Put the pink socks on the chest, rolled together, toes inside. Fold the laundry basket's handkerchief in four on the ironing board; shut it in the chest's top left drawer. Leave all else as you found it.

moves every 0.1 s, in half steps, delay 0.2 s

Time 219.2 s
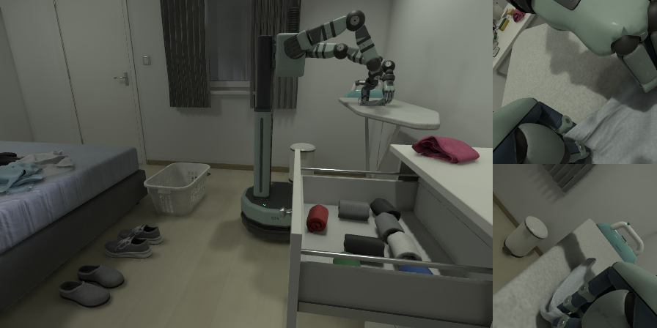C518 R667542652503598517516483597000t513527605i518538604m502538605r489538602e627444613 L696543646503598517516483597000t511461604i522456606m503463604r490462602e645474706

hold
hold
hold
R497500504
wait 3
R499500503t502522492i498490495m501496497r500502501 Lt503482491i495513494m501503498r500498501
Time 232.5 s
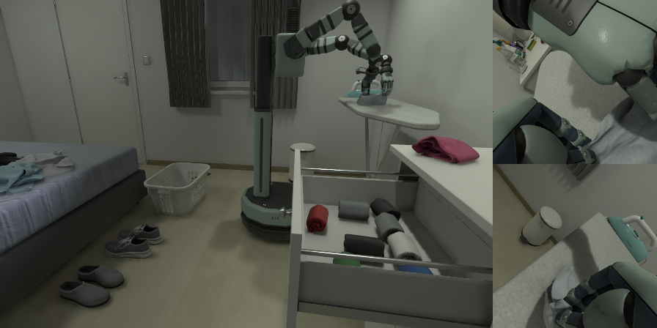C518 R668530654500600500515500599001t513534604i517548605m504546606r489542603e624430623 L693530647500600500515500599000t513469605i518457606m502459606r490462603e650458717

hold
hold
hold
hold
L499498503
hold
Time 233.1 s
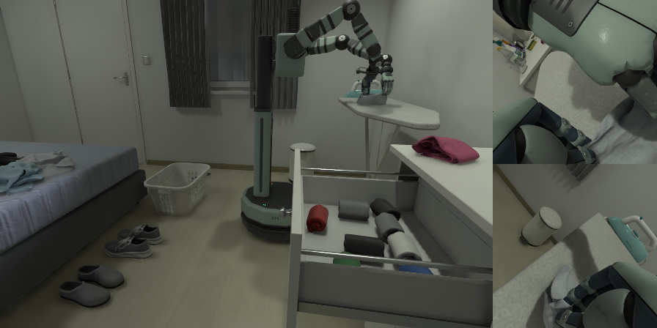C518 R668530654500600500515500599001t513534604i517548605m504546605r490542603e624430623 L693530647500600500515500599000t513469605i518457606m502459606r490462603e650457718

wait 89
R498478508 L498476510
R500456516 L501452520
R499432523 L500424530
R496416527500502500500 L498406535
R490406524 L495396532
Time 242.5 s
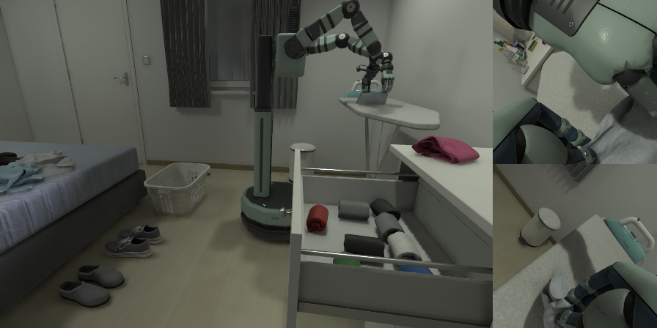C518 R669526655500600500515500599001t513534604i517548605m504546605r490542603e622427624 L694526648500600500515500599000t514469605i518457606m502459605r490462603e650453719

R487408518500498500500 L489400526
R485422510 L488416520
R488442507 L491438514501498502500
R493468504 L495464507
hold
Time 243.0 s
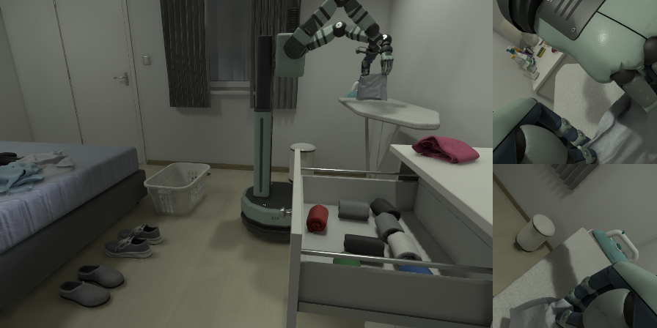C518 R667503660500600500515500599001t513534604i517548605m504546605r490542603e611414626 L692502655501600500515500599000t514469605i518457606m502459605r490462603e646436727

hold
hold
hold
hold
hold
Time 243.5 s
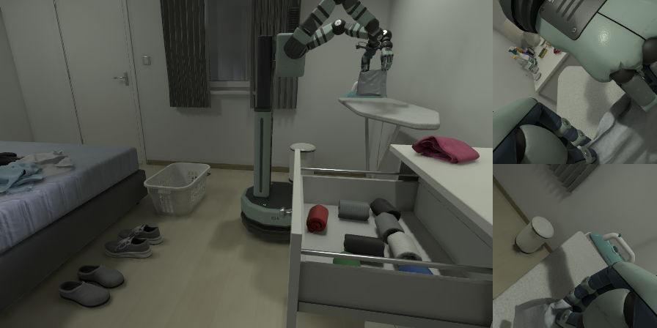C518 R666499661500600500515500599001t513534604i517548605m504546605r490542603e609412626 L692498656500600500514500599000t514469605i518457606m502459605r490462603e645434728

hold
hold
hold
B500498499
B500493497
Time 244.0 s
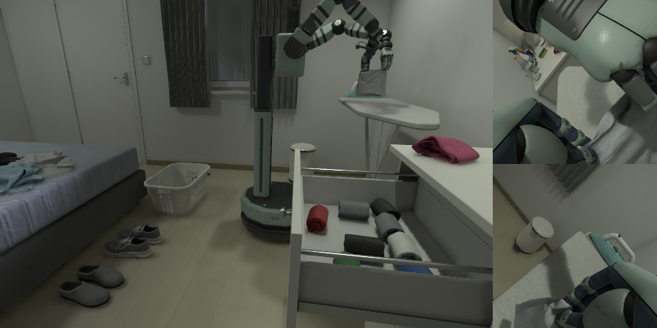C518 R666499661500600500515500599001t513534604i517548605m504546605r490542603e609412626 L692497656500600500514500599000t514469605i518456606m502459605r490462603e645434728

B500487494
B500482491
B500477489
Li498516493 B500472486
B500467484
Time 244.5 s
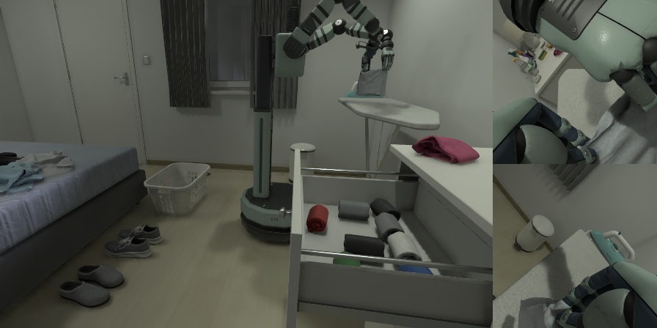C518 R665499655500600500516500599001t513534604i517548605m504546605r490542603e607412620 L690497650500600500516500599000t515469605i518456606m502459605r490462603e645434722

B500462481
B499458479
B499454477
Lm502507497 B499450476
B499446474
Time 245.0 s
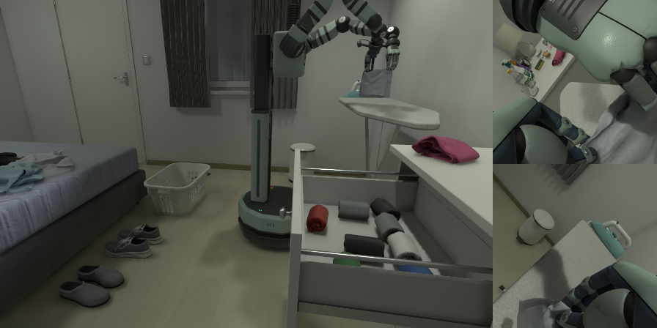C518 R657499626500600500523500597001t513534604i517548605m504546605r490542603e596412593 L682497619500600500523500597000t516468605i520456606m502460605r490462603e642434691

B499443472
Lm502507496 B499440470
B499438469
B499436468
B498434467
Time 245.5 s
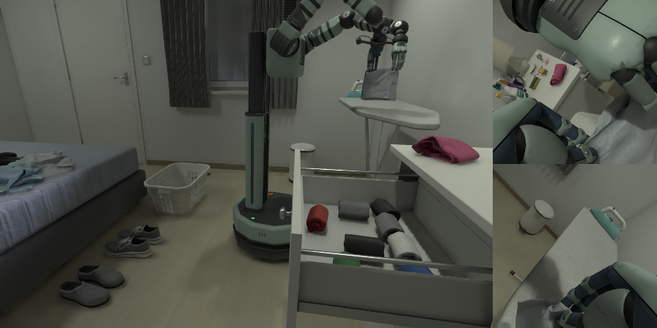C518 R642499586500600500534500594001t513534604i517548605m504546605r490542603e577412559 L667497576500600500533500594000t516469605i520456606m502460606r490462603e634434651

B498432466
R496500500 B498431466
B498431466
B498431466
B499431466
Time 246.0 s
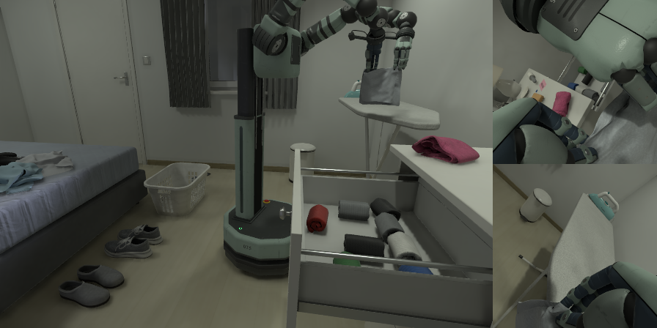C518 R619499540500600500545500589001t513534604i517548605m504546606r490542603e551412521 L642497528500600500545500589000t516469605i520456606m502460606r490462603e619434606

B499432466
B498433467
B498434467
B499437469
B499440470
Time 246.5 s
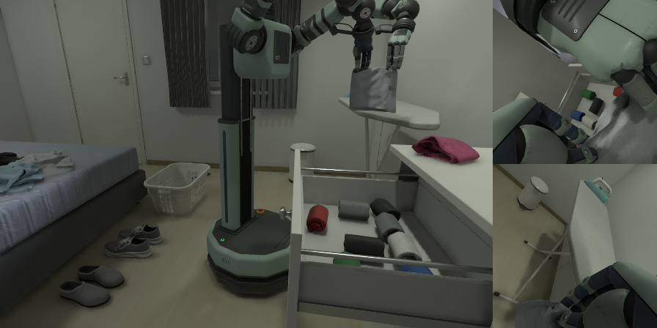C518 R591500497500600500556500583001t513534604i517548605m504546606r490542603e521412487 L612498482500600501556500583000t516469605i520456606m502460606r490462603e599434563

B499442471
B499445473
B499449475
B499452476
B499457478
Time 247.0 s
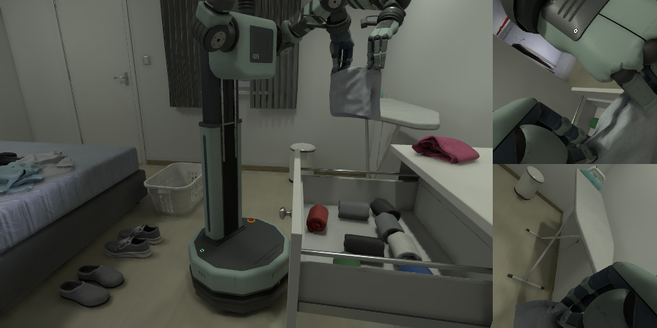C518 R561500463500600500565500576001t512534604i517548605m504546606r490542603e492412462 L581497446500600501565500576000t516469605i520456606m502460606r490462603e578434529

B500461481
B500465483
B500470485
B500475488
B500481491
